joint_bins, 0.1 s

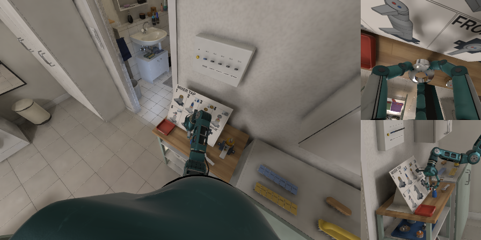R joints -10 25 81 32 -82 128, 540 138 972, 0 -1 -100, -43 -90 0, 48, tips 0 -31 151, 28 16 152, -28 16 152. Torso joints 825. Base. Camera 98 29 1712, 55 23 -80, 39 -92 0

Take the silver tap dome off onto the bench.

123 128 114 127 144 129 57 128 128 128 128 128 128 128 128 128 128 128 128 128
